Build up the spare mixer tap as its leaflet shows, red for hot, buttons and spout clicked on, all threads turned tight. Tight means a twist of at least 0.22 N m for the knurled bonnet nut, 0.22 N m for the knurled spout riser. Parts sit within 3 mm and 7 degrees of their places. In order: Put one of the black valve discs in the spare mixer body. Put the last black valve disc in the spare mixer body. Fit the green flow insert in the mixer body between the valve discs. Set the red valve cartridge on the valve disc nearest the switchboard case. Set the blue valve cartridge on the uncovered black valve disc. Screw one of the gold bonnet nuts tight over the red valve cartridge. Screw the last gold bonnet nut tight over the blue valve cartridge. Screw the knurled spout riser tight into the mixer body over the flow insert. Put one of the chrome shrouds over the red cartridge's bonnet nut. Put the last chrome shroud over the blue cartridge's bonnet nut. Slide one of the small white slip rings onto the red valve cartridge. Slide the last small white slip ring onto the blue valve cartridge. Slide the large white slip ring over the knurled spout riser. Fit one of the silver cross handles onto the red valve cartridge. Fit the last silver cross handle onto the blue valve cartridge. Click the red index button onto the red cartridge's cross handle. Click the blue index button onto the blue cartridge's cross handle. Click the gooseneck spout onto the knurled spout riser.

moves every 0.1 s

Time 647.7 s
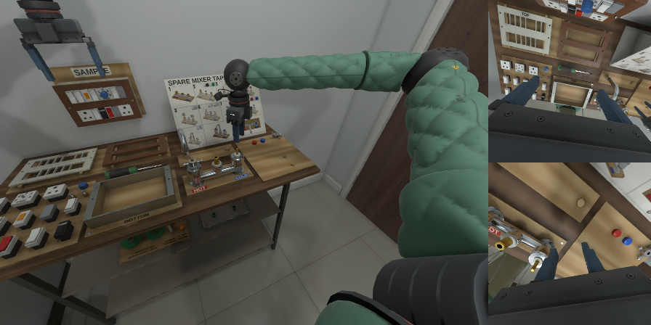C539 R497586398500600500532500595046e620523367 L382530387500600500592500538110e337494269 E477538

R538509536500498500500e519513492
R537509536
R537508536501499500500
R537508536501499499500
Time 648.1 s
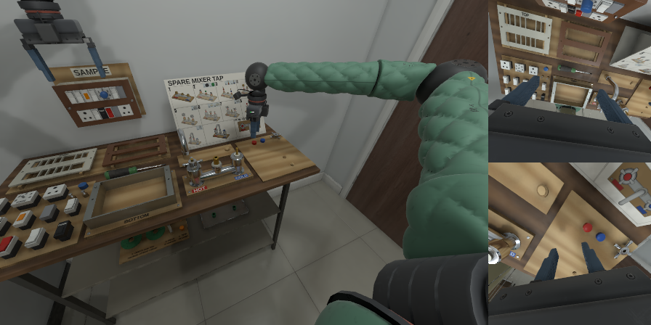C539 R513590414499600500530501595046e630529362 L382530387500600500592500538110e337494269 E477538

R536507536501498499500e508508496
R537508536e506507497
R536507535500499500500e505508498
R533508532500499500500e502507500
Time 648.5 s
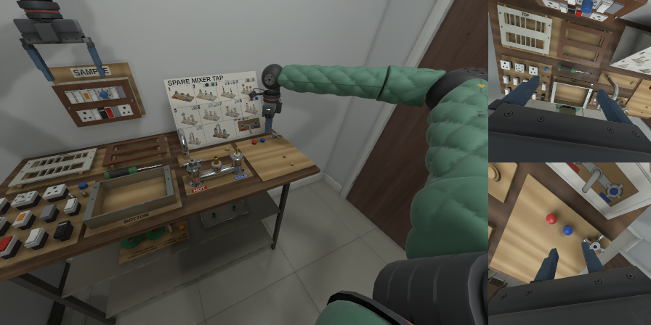C539 R529594429500600500528500596046e635532359 L382530387500600500592500538110e337494269 E477538

R527507526501499500500
R519506519
R511505511
R505504505
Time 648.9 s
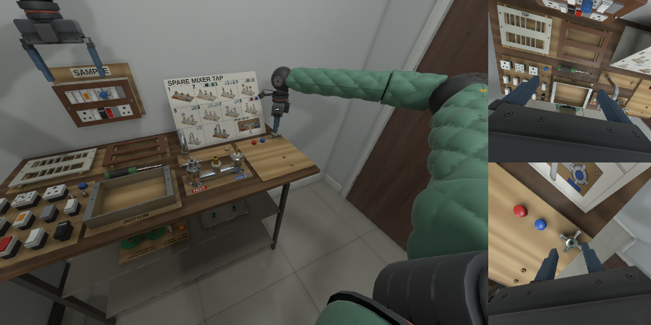C539 R538598438500600500527500596046e637535358 L382530387500600500592500538110e336494269 E477538

R502503501
R501501499
R500500498
hold
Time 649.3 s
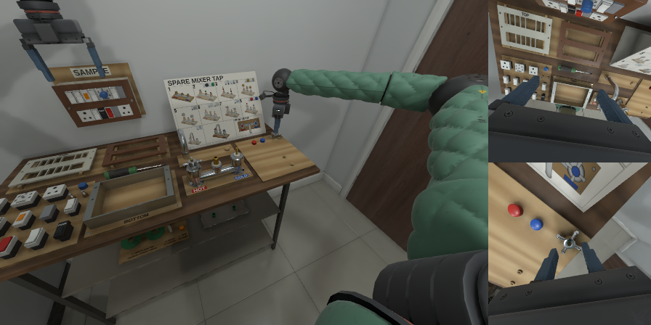C539 R539599439500600500527500596046e637535358 L382530387500600500592500538110e337494269 E477538

hold
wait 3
R498497498
hold
hold
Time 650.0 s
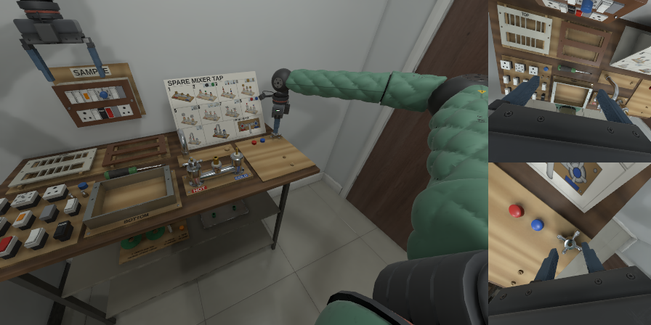C539 R538599439500600500527500596046e637535358 L382530387500600500592500538110e337494269 E477538

hold
R500507500
R500516500500501500500
R500519500
